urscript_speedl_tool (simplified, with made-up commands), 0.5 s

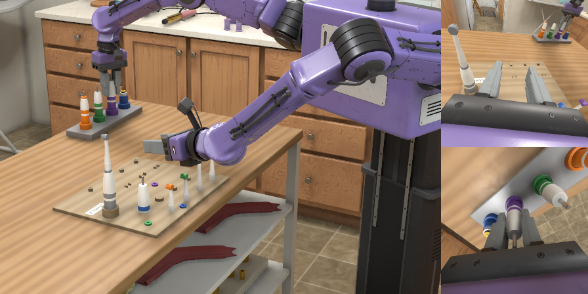R -328 646 2055, -1 100 1, -80 0 -60, 25. L -137 579 1461, -71 25 66, 68 1 73, 42. Base. Camera 742, 0 37 93, 100 0 0

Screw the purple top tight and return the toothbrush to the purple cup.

right: speedl(in_tool([0.000, 0.003, 0.001, 0.00, 0.00, 2.07]), a=5)
right: rq_move(211)
left: speedl(in_tool([0.000, 0.000, 0.000, 0.00, 0.00, 0.00]), a=5)
left: rq_move(142)
set_base([0.000, 0.000, 0.000])
